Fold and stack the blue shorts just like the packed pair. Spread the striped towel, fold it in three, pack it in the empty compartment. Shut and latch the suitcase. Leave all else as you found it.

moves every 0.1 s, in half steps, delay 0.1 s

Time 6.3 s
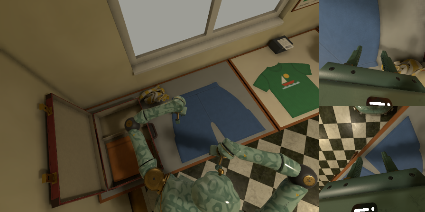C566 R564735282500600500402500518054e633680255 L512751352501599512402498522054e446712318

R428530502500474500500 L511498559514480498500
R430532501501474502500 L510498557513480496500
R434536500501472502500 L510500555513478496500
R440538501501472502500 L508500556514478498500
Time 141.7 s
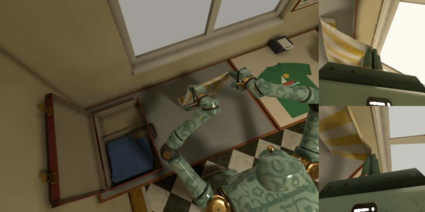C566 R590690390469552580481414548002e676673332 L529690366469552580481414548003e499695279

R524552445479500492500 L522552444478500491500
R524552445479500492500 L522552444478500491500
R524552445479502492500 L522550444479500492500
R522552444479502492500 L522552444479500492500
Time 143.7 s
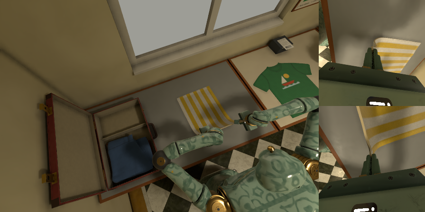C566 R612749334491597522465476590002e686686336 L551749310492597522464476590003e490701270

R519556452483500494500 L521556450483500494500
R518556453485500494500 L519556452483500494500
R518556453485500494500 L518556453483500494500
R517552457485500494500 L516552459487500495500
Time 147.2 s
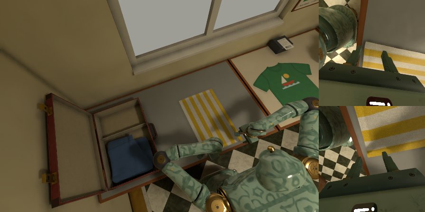C566 R620766313500600500464500593056e685697340 L559766290501600500463500593056e489712271

R501502503500500500490 L501504503499500502490
R500508506 L503510508
R498514510 L506516511
R498518510 L506520511
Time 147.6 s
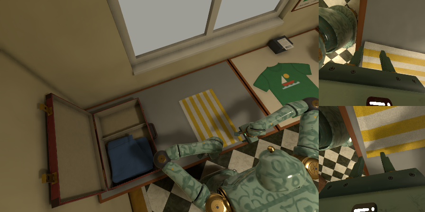C566 R620767314500600500464500593046e685698340 L559767290500600500463500593046e490712272

R499522508 L505524510
R500526506502498501500 L503526508
R499524504 L503526503
R500522500 L502524501
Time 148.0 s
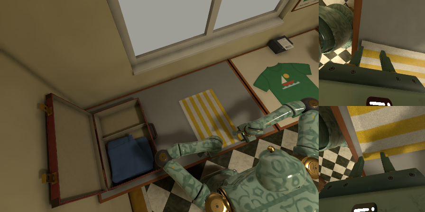C566 R619772316500600500463500593046e685700340 L560772293500600499463501593046e491716273

R501518498 L500520500
R501514498 L500514500
hold
hold
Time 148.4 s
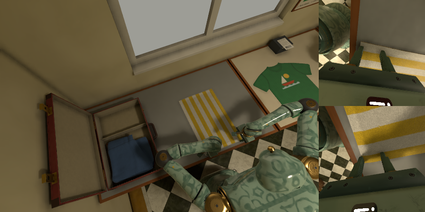C566 R619776316500600501463499593046e684702341 L561776293500600500463500593046e492719273

R499506502498500499490 L499506502500500500490
R499504504498500499490 L499504504500500500490
R496504505498500499490 L496504505500500500490
R498504506500500500490 L496504505500500500490
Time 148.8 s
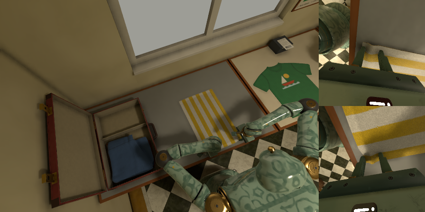C566 R619776317500600500463500593036e684702341 L561776293500600500463500593037e492719273

R499504504500500500490 L497504503500500500490
R499502502500500500490 L499504504500500500490
R500504500500500500490 L499504502500500500491
R500504500500500500492 L500504500500500500492
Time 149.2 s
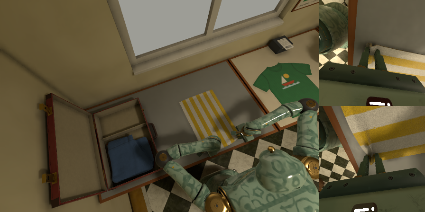C566 R619775317500600500463500593017e684702341 L560776294500600500463500593017e491720273

R501502498500500500492 L498504499499500502494
R500504500500500500495 L498504499499500502494
L500504500500500500495
hold
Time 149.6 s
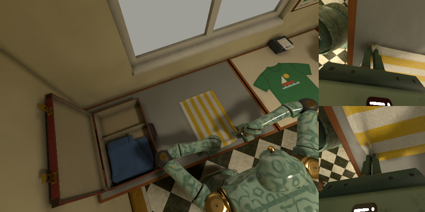C566 R619775317500600501463499593005e684702341 L560776294499600500463500593008e492719273

hold
hold
R500504500498500499490
hold
R502504501500500500500
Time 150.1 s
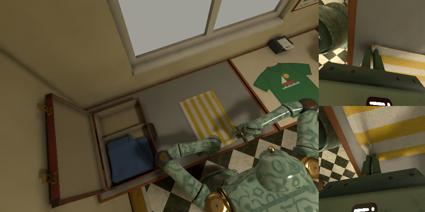C566 R619775317500600500463500593004e684702341 L560776294500600500463500593008e491719273

hold
hold
R500496500 L499496497
R499486502 L498486499e498496499
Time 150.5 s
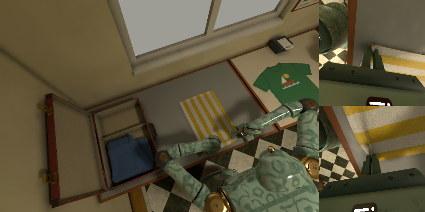C566 R619775317500600500463500593004e684702341 L560776294500600500463500593008e491719273

R499476504 L497472501
R498466506 L498462506
R496456509499500497500 L496456509
R494454515 L494454515498500499500
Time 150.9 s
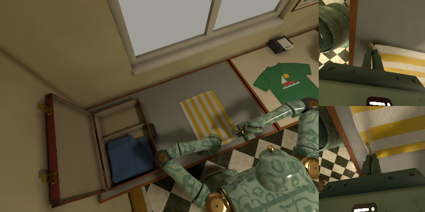C566 R618770319500600500463500593004e685700340 L560770295500600500463500593006e491716273

R492456521496500499500 L490454520496500499490
R491460524496500499500 L489458524496500499500
R488462530494500498500 L488462530494500498500
R486466535493500497500 L487466534494500498500
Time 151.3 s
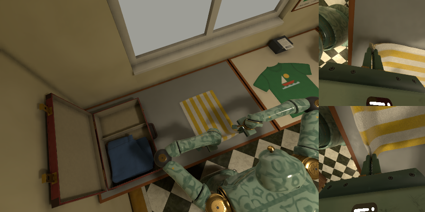C566 R616761323501600497463503593004e685695339 L558760300501600497463503593005e491709273

R485472539493502497500 L485472539493500497500
R482478540493500497500 L484478541493500497500
R482486540491500495500 L484486541493500497500
R483494543491500495500 L484494541491500496500
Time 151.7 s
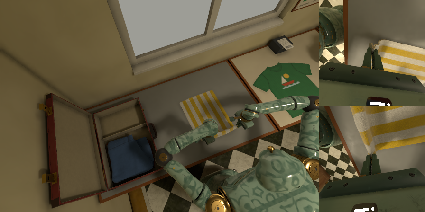C566 R613755332503600491463509592004e683692339 L554755308503600491463509593005e492706274

R483502543489500496500 L483500543489500496500
R483506543489500496500 L483504545489500496500
R483506543489500496500 L481506544489500496500e518516520
R482506542489500496500 L482508542489500496500
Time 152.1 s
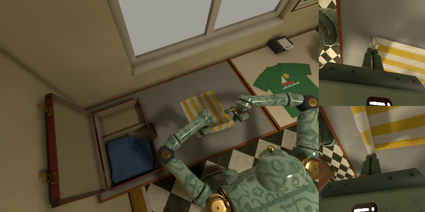C566 R609755341507598483464518591004e677692340 L551755318507598483464518591005e495706277

R483512538487500495500 L485512539489500496500
R486516537489500496500 L486516537489500496500
R486522535489500496500 L486522535489500496500
R487530534490500494500 L487528534491500496500
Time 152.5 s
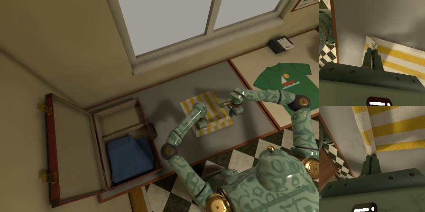C566 R606758350510596474464527589004e669694342 L547758327510596474465528589005e499709281

R487536529490500494500 L488534532491500496500
R488538525489500496500 L489536528489500496500
R491534522491500496500 L491536522491500496500
R493532519493500497500 L494534517493500497500
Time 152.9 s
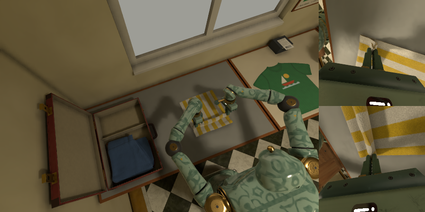C566 R603766357514593466465536587004e659699343 L544766333513593466466536587005e505714286

R496526511494500498500 L495526513494500498500
R497518507494500498500 L497518507494500498500
R499510502 L499508502
R500502500 L500502500
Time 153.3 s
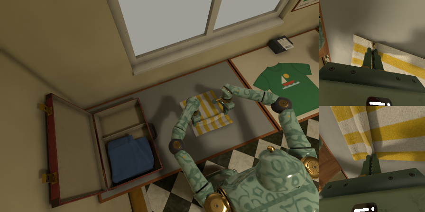C566 R602771359515591462466541585004e653703343 L543771336515591462467541585005e510717289

hold
hold
hold
R499502504507500503536 L499502504507500503535
R496504509517500506500 L496504509517500506500
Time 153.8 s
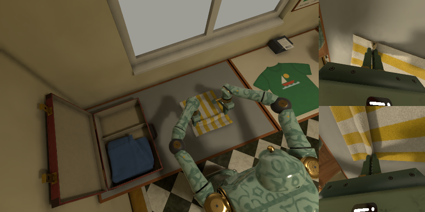C566 R602771359515592463466540585007e653704343 L543771336515592463467540585005e510718289

R494504517522500509500 L494504517522500509500
R490504520522500509500 L491502522522500509500
R488504525522500509500 L490502526522498509500
R488504530522500511500 L489502528522500509500
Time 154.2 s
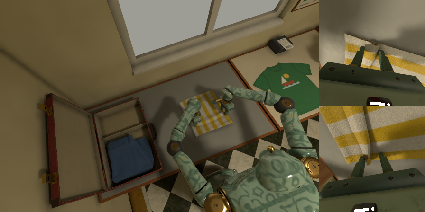C566 R600773363510597477464525590040e657703343 L542772340509597477465524590040e507719287

R488502532522500511500 L488502530522500509500
R488500532521500508500 L487502534521500508500
R487500534521500508500 L486500535521500508500
R486500535521500508500 L486500535521500508500
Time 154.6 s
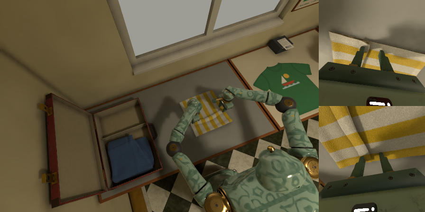C566 R598773370504600493463508593040e659703343 L539773347503600492463508593040e506721286

R486498535 L486498535
R484496535 L484496535
R484494535 L487492534
R488488530502500501500 L488486530502500501500
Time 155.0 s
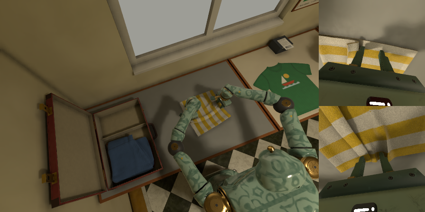C566 R595773378501600499463501593040e656704343 L536773355500600499463501593040e508721288

R491478524 L492476525
R492472521 L492472521
R493480512 L496480511
hold
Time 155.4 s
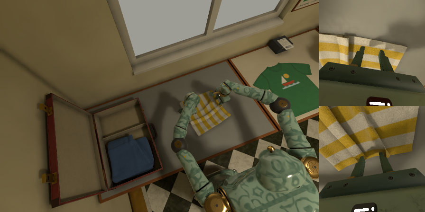C566 R593768383501600500463500593040e651703343 L534768360500600500463500593040e513719291

hold
hold
R505492491500498500504 L504494489500498500504
R509486482502496501500 L509488476502498501500
R515480473501494503500 L515480461502498501500
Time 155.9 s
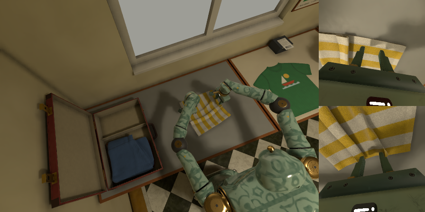C566 R593768383501600500463500593043e651702342 L534768359500600500463500593044e513718291

R518480464501494503500 L519478450502496501500
R522480459504492501500 L525482441502494501500
R524484456504490501500 L528486434504494501500
R524490454504490501500 L530492432502494501500
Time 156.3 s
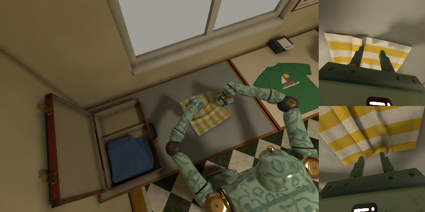C566 R596764376499600502458498591044e660698343 L538764350499600502460497592044e505716285

R526498454503490503500 L530498432502494501500
R526504454501490503500 L532506435502492501500
R526510454502490501500 L532512435502492501500
R525516458502492501500 L529516441502494501500
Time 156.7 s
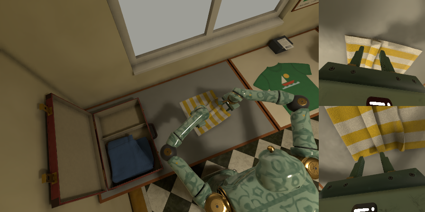C566 R601764367497600505451494587044e670696342 L545764336498600505456494590044e498714280

R523520462502492501500 L527520446502494501500
R518518470502494501500 L524518460
R512514479502496501500 L518514470500498500500
R507508488 L508508484500498500500
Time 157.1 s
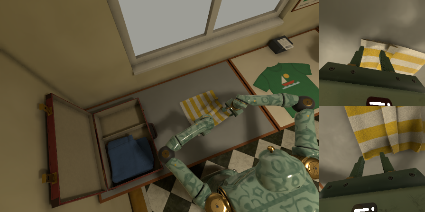C566 R606767359496600507447492584044e677698342 L550767325497600507452492587044e495715277

hold
L501500498
hold
hold
R500502500 L501504498
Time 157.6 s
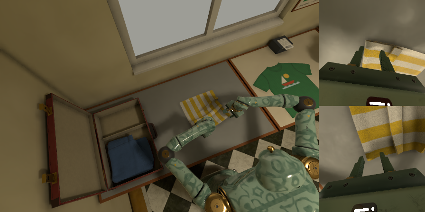C566 R607769357496600507446492584044e678698341 L551769323496600507451492587044e495715277

R500508500 L501510498
R499516497500498500500 L501516498
R499520497 L501520498e504522501
R499522497e495506502 L501522498
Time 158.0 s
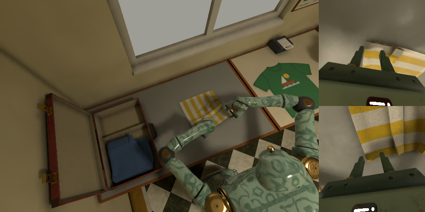C566 R607770358496600507446492584044e678699342 L552771323497600507451492587044e495717277

R499520497 L501522498
R499514497 L501516498
R499512497 L501512498
hold
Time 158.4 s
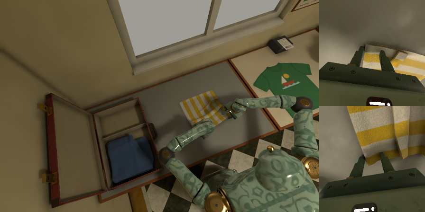C566 R606775357496600507445492583044e677701342 L552775323496600507451492587044e495721277

R501504498498500499500
hold
hold
R500504500498500499460 L500502500499500502460
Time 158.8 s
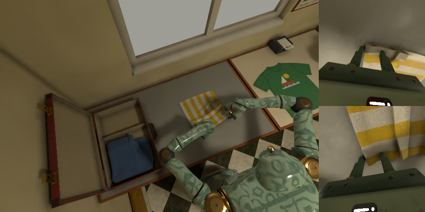C566 R606775357495600507445492583044e677701342 L552776323496600507451492587044e495721277

R500504500498500499460 L499502502499500502460
R497504501498500499464 L499502504498500499460
R499506502 L499504504
R499506504 L496504505
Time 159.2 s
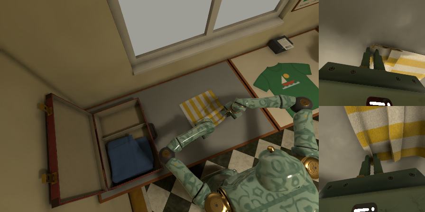C566 R606775358495600507445492583010e676701342 L552776323496600507451492587011e495721277

R496506505 L496504505
R496508505500500500500 L496504505
R499506504
L499504504
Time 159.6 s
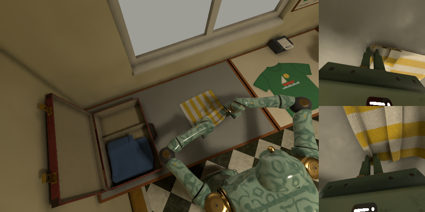C566 R605775358495600506445492583010e675701342 L551776324496600507451492587010e496721277

hold
hold
hold
R499498502 L497494503
R499488502500502500500 L496482505500502500500
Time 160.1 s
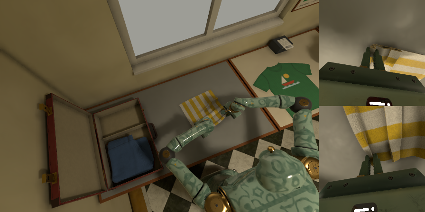C566 R605775358495600506445492583009e676701342 L551776325496600507451492587010e496721277

R499476502500506500500 L495470509
R499462502501508498500 L494458510502504501500
R499452502501508498500 L493448512502504501500
R497448503500508500500 L490446515502504501500
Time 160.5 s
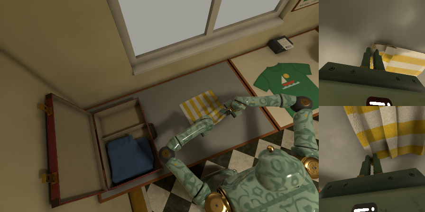C566 R605770359496600507448492585008e676699342 L550770326496600507453492588010e495717278

R496448505500508500500 L488446521502506501500
R495448507502508501500 L487448523501506503500
R493448508502506501500 L486448525501506503500
R491448512502506501500 L485448527502506501500
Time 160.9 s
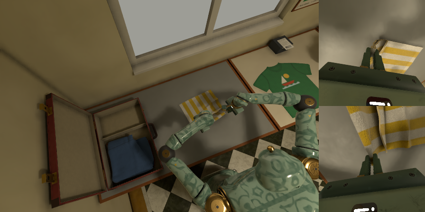C566 R604759360496600507453492588009e675693341 L547759331496600508456491590009e496710278

R490450513502508501500 L484450526504504501500
R490450513502508501500 L484450526504504501500
R490450515504506501500 L485450528504506501500
R488452519506506502500 L485450528506506502500
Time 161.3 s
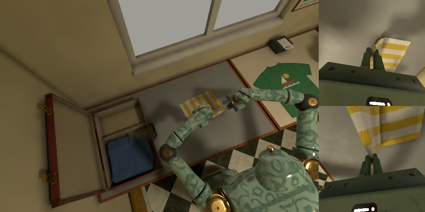C566 R602749363496600509458491590009e673688340 L544748336496599510460489591009e497704279

R488456519506506502500 L485456527506504502500
R489460517506506502500 L486460525506502502500
R490468513 L488470519504502501500
R495478509502504501500 L492478514504502501500
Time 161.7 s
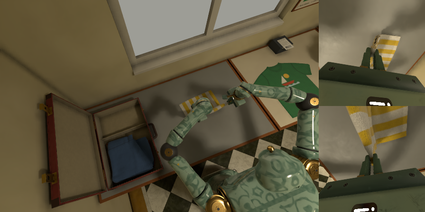C566 R600739367495599512462487591009e671683338 L541739342495599513463486592010e499700280

R498490506502502501500 L497488507
R499496502
hold
hold
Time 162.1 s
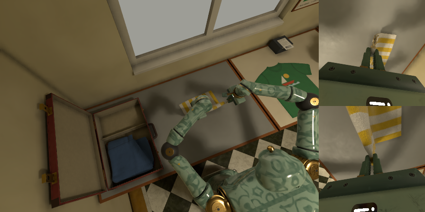C566 R599736369494599514463485592009e670682338 L540736345495599514464485592010e500698281

hold
hold
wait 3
R502504490 L501504492
R505510482502500501500 L503510482502500501500
